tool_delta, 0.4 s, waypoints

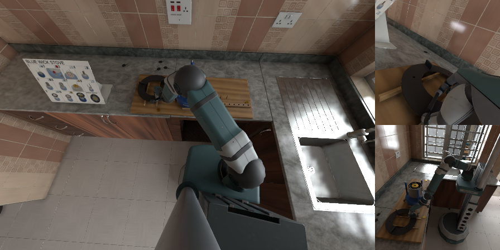R -234 770 549, -37 93 7, -28 -18 94, 28, tips 17 18 125, 14 77 125, 7 44 63. Base. Head 12 67. Camera 831, 0 92 39, 100 0 0

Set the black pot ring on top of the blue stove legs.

R498500499500498498492t500500500i500499500m500500500 B500500500
